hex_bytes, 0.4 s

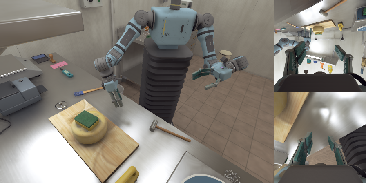R -72 546 597, 32 95 -5, -1 5 100, 50. L 341 391 594, -89 34 -30, 32 1 -95, 90. Camera 639, 3 62 78, 100 -5 0

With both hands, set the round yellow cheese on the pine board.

BC4B1672276884B60494E800800800800800800400
